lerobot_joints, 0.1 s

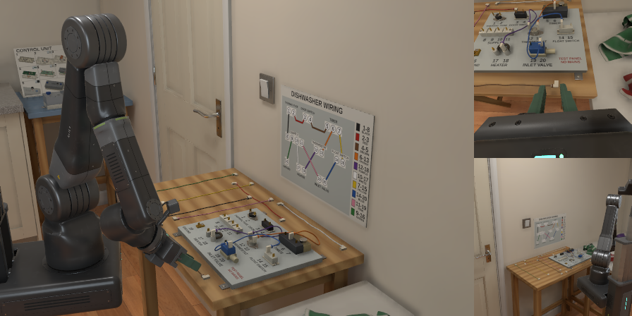R joints 56 33 119 75 47 39, 339 -167 53, 67 26 -70, 36 -93 0, 26. Torso joints 462. Base. Camera 215 -1306 723, 19 92 -34, 98 -21 -1
{"j1.pos": 56.1, "j2.pos": 33.0, "j3.pos": 119.3, "j4.pos": 75.0, "j5.pos": 46.5, "j6.pos": 38.9, "grip.pos": 23, "t1.pos": 461.6, "forward.pos": 0.0, "left.pos": 0.0, "turn_left.pos": 0.0}

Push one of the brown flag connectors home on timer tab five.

{"j1.pos": 57.5, "j2.pos": 36.6, "j3.pos": 121.3, "j4.pos": 84.9, "j5.pos": 44.7, "j6.pos": 30.8, "grip.pos": 23, "t1.pos": 461.6, "forward.pos": 0.0, "left.pos": -0.1, "turn_left.pos": 0.0}
